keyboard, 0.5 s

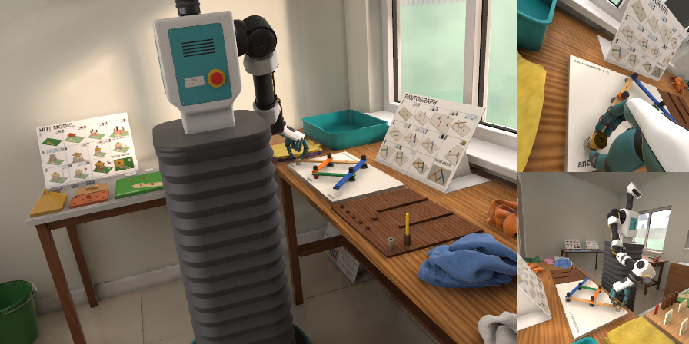R 95 575 1766, 0 100 0, 96 0 -27, 28, tips 15 25 124, 24 68 125, 5 67 126, -10 43 56, -22 41 52. Base. Camera 634, -4 34 94, 99 12 0

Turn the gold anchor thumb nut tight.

> d1 q29 z2 thumb 0 2 0 index 0 -1 0 middle 1 -1 0 ring 0 0 5 little 0 -2 5
